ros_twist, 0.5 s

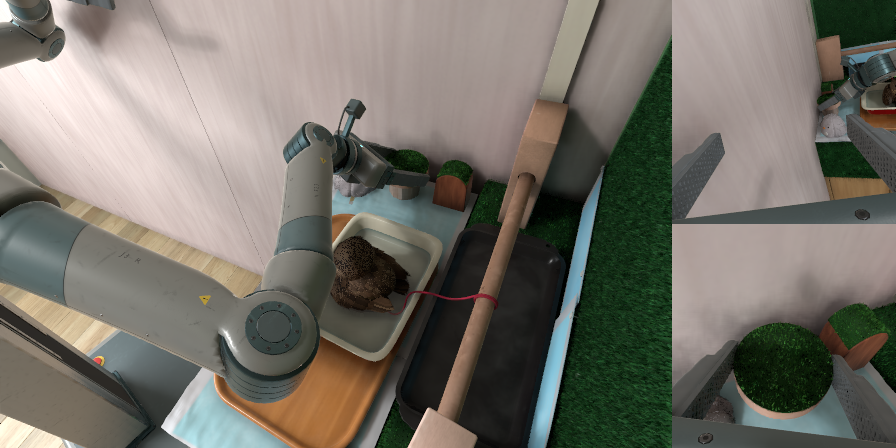R 691 -460 927, 77 -18 -61, -23 -97 0, 95. L 502 72 1256, 54 -78 -32, -84 -53 -13, 128. Camera 167 -841 1528, 41 50 -77, 68 -73 -11

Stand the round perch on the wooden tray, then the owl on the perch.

right_twist: {linear: {x: 0.000, y: 0.001, z: 0.110}, angular: {x: 0.00, y: 0.00, z: 0.00}}
right_gripper: {position: 0.087}
left_twist: {linear: {x: 0.001, y: 0.000, z: 0.108}, angular: {x: 0.00, y: 0.00, z: 0.00}}
left_gripper: {position: 0.128}
